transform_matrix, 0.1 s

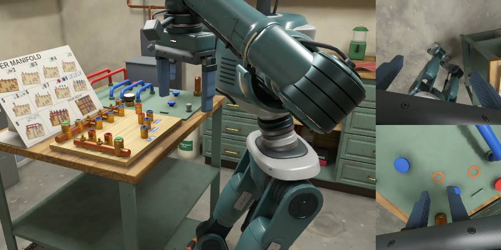R 231 -614 980, 0 0 -100, 50 -87 0, 29. L 270 310 1186, 0 1 -100, 58 -82 0, 110. Base. Camera 340 953 1399, -11 -92 -39, -99 12 0
right matrix: 0.865 0.501 0.002 0.231 0.501 -0.865 0.000 -0.614 0.002 0.001 -1.000 0.980; gripper: 0.029
left matrix: 0.818 0.575 0.002 0.270 0.575 -0.818 0.005 0.310 0.005 -0.003 -1.000 1.186; gripper: 0.110
base: 0.000 0.000 0.000

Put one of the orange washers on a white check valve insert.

right matrix: 0.861 0.509 0.002 0.231 0.509 -0.861 0.000 -0.614 0.002 0.001 -1.000 0.934
left matrix: 0.818 0.575 0.002 0.270 0.575 -0.818 0.006 0.309 0.005 -0.004 -1.000 1.186
